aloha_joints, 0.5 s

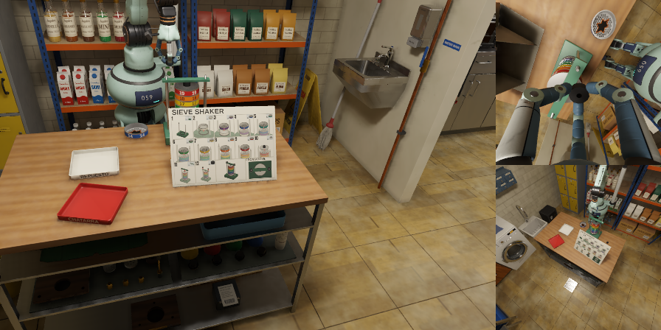R joints 3 5 103 1 67 -162, 421 -17 364, -1 1 -100, -93 36 1, 26, tips 0 -20 146, 19 11 146, -18 11 146. Torso joints 309. Base. Camera 1791 -581 879, -66 49 -57, 55 83 8
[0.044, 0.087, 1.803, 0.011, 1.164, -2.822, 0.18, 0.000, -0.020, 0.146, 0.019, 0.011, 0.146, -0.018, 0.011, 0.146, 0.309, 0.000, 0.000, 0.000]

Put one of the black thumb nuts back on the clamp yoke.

[0.089, 0.130, 1.838, 0.012, 1.088, -2.905, 0.08, 0.000, -0.007, 0.141, 0.002, 0.001, 0.138, -0.001, 0.002, 0.137, 0.309, 0.000, 0.000, 0.000]
